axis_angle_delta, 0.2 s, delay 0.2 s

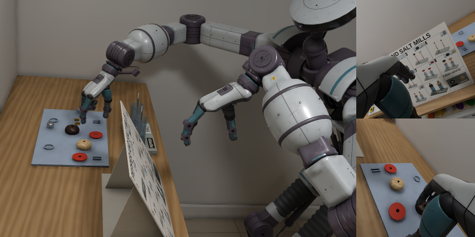R 798 -298 71, 0 0 -100, 89 45 0, 52, tips 21 8 153, 21 108 155, 9 54 93. L 563 211 251, 0 0 -100, -100 0 0, 119, tips 22 14 152, 30 -130 154, 6 -130 154. Base. Camera 1065 1231 809, -33 -85 -42, -94 30 13

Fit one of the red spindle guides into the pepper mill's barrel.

right position: 0.0 0.4 -0.5; rotation: 0.01 -0.98 -0.19 0.3; gripper: 5.0; thumb: 0.0 0.2 0.0; index: 0.0 -0.3 -0.1; middle: 0.0 0.0 0.0
left position: 0.0 0.0 0.0
base: 0.0 0.0 0.0
